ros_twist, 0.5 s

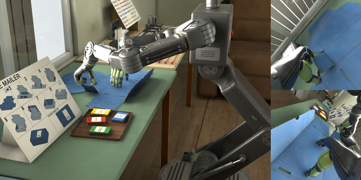R 479 -28 15, 0 4 -100, 4 100 4, 96, tips 15 -15 121, 21 106 124, 4 106 125, -13 107 122, -28 104 102. L 596 179 51, -17 4 -98, -96 23 18, 31, tips 16 -15 107, 16 -78 107, 6 -43 74, -10 -40 66, -22 -39 60. Base. Camera -142 1770 727, 27 -89 -37, -96 -29 -1

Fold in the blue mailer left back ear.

right_twist: {linear: {x: -0.001, y: -0.001, z: 0.000}, angular: {x: 0.00, y: 0.00, z: 0.00}}
right_gripper: {position: 0.091}
right_thumb: {thumb_x: 0.000, thumb_y: 0.000, thumb_z: 0.000}
right_index: {index_x: 0.000, index_y: 0.000, index_z: 0.000}
right_middle: {middle_x: 0.000, middle_y: 0.000, middle_z: 0.000}
right_ring: {ring_x: 0.000, ring_y: 0.000, ring_z: 0.000}
right_little: {little_x: 0.000, little_y: 0.000, little_z: 0.000}
left_twist: {linear: {x: 0.034, y: 0.003, z: -0.018}, angular: {x: 0.04, y: 0.12, z: 0.31}}
left_gripper: {position: 0.029}
left_thumb: {thumb_x: 0.000, thumb_y: 0.000, thumb_z: 0.000}
left_index: {index_x: 0.000, index_y: -0.002, index_z: 0.000}
left_middle: {middle_x: 0.000, middle_y: 0.000, middle_z: 0.000}
left_ring: {ring_x: 0.000, ring_y: 0.000, ring_z: 0.000}
left_little: {little_x: 0.000, little_y: 0.000, little_z: 0.000}
cmd_vel: {linear: {x: 0.000, y: 0.000}, angular: {z: 0.000}}
